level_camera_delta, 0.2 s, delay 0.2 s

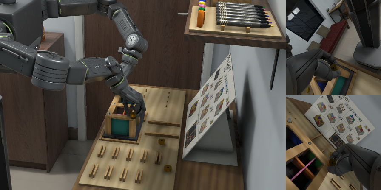R -7 749 1367, -2 100 0, 100 2 -1, 18, tips 12 24 104, 20 55 105, 5 55 104, -8 35 47, -18 35 43. L -69 751 1561, 1 100 2, 62 -2 79, 17, tips 15 -25 104, 20 -53 105, 5 -56 104, -8 -35 48, -18 -35 43. Base. Camera 868, 2 44 90, 100 -4 0

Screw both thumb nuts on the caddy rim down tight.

R502498501500533499504t500498500i500503500m500503500r500500500l501499500 L501497498498536502504t501502500i500497500m499498500r500501501l500501501 B500500500
